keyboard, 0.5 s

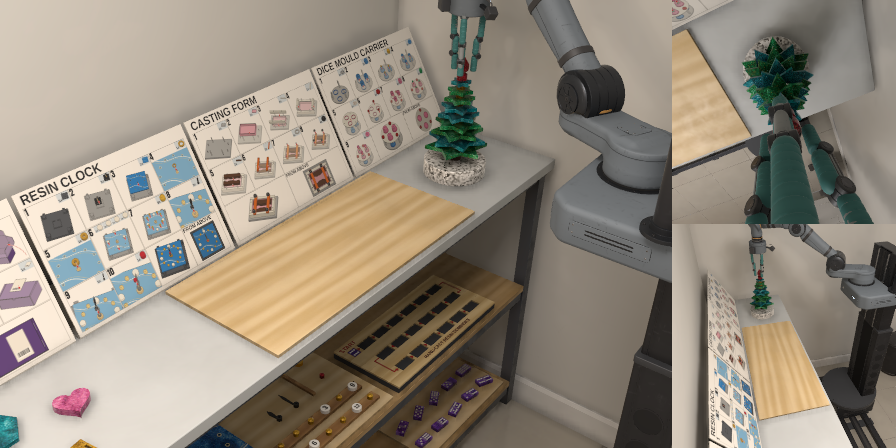R 318 781 2026, 0 100 0, 32 0 95, 39. Base. Camera 1075, 0 52 85, 100 -1 0

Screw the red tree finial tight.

> x17
